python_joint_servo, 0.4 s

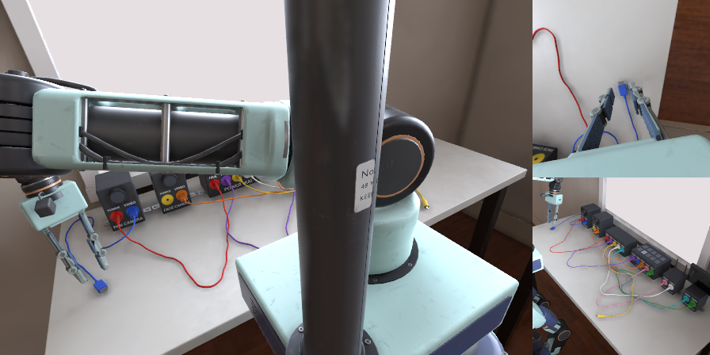R joints -76 75 -65 73 64 86 170, 401 397 847, -24 -10 -97, -36 93 0, 34. Torso joints 365. Base. Camera -217 245 1303, 79 -36 -50, -46 -88 -10
arm.servo_j([-1.331, 1.311, -1.126, 1.280, 1.122, 1.496, 2.965])
arm.gripper.move(0.034)
torso.move(0.365)
base.move(0.000, 0.000, 0.000)

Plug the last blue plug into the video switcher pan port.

arm.servo_j([-1.329, 1.319, -1.119, 1.277, 1.124, 1.488, 2.967])
